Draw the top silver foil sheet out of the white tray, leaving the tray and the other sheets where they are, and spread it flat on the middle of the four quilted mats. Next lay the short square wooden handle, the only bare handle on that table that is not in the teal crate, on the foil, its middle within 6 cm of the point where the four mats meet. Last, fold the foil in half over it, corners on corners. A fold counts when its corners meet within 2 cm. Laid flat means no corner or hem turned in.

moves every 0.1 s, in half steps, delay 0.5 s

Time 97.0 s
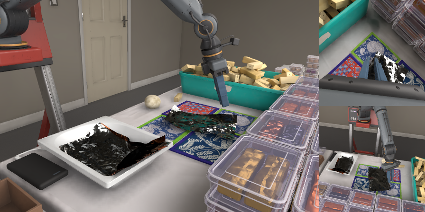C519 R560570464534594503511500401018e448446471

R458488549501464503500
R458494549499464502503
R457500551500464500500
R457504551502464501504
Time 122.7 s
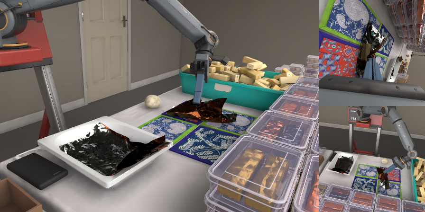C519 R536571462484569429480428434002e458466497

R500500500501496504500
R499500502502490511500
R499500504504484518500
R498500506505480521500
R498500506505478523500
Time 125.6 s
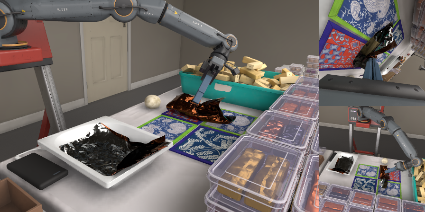C519 R534572465457568441507437423002e465491494

R504516506498500489500
R504514506498500489500
R504510501498498493500
R502506501
R500502500501500498500
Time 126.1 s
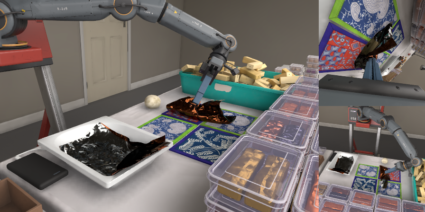C519 R535573465459569440504436424002e465490494

R500500500
hold
hold
hold
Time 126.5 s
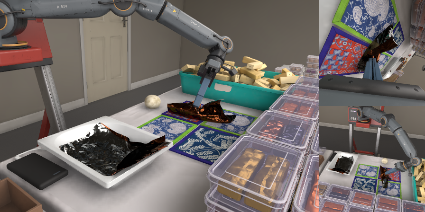C519 R535576466464570439500434425002e464487495

R499494497501500503500
R497488497502500507500
R498482495503500510500
R496480494502500511500
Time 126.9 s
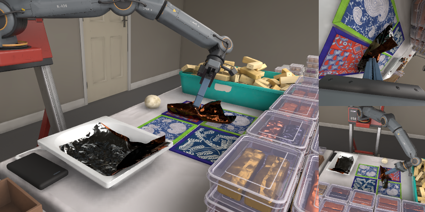C519 R535576466464570439500434424002e464486495

R496482494502500511500
R497488497502500507500
R499492497
R498496499499500502500
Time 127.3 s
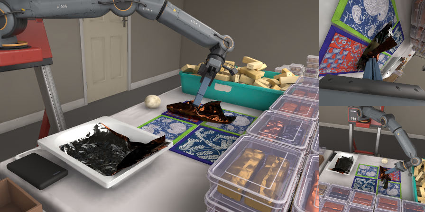C519 R535574466462570440502435424002e464487495

hold
hold
hold
R500500500500500500512
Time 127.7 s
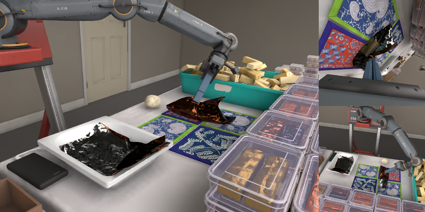C519 R534571465457568441506437423002e465490494

hold
hold
hold
hold
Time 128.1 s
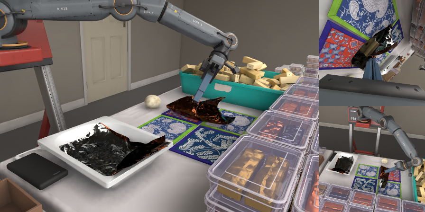C519 R534571465457568441507437423002e465490494

R503496503
R507490509
R511482517
R516476520503500499500
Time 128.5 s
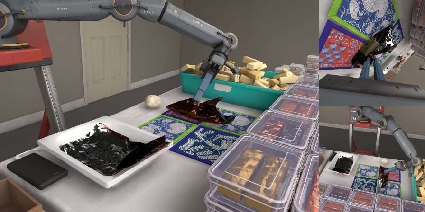C519 R534571465457568441507437423014e465490494

R515474518506498496500
R512476513511494491500
R511476506519490488500
R510478501523490483500
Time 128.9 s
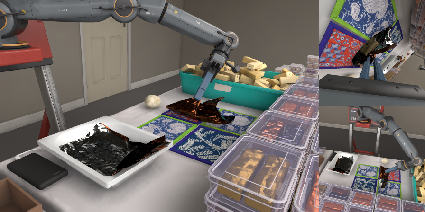C519 R535569466457568441507437423014e465492494

R509480499526490479500
R511480498528492480500
R513480494529494478500
R515480488527496478500
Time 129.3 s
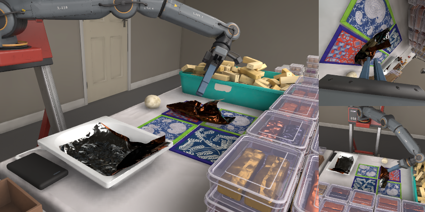C519 R539564470462574444506442419014e465489495

R516480484526498475500
R519486481526500475500
R519484477524502474500
R522488474521502471500
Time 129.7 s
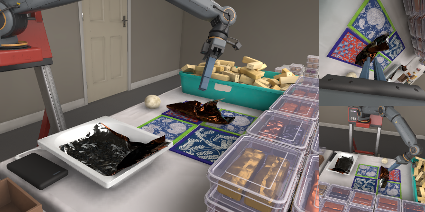C519 R541559469477588458505458409014e459465491

R524488468519504471500
R525492464519506471500
R528494457517508470500
R528492450513510469500
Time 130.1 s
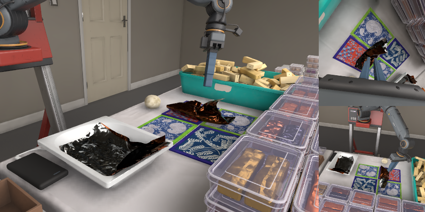C519 R545556466495597476500476403014e451449483

R524496455509510474500
R518498466507508481500
R513500481504504489500
hold
